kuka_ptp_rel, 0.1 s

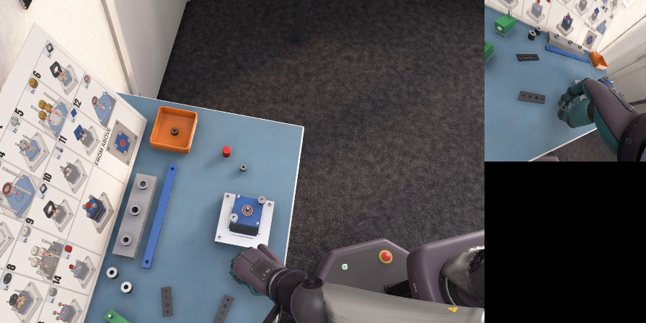R joints -40 30 -54 117 -13 21 66, 487 -122 29, 0 0 -100, 50 -86 0, 8, tips 15 35 124, 24 58 126, 7 59 125, -10 42 60, -22 41 54. Torso joints 609. Base. Camera 584 14 925, -15 -40 -91, -97 24 6

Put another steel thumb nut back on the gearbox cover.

PTP_REL {A1 -2.38, A2 -3.16, A3 -2.21, A4 -1.74, A5 -1.51, A6 4.24, A7 -0.63}
GRIP(0.0)
SET_middle({middle_x -0.9, middle_y -1.3, middle_z -0.5})
SET_little({little_x -0.3, little_y 0.0, little_z -0.9})
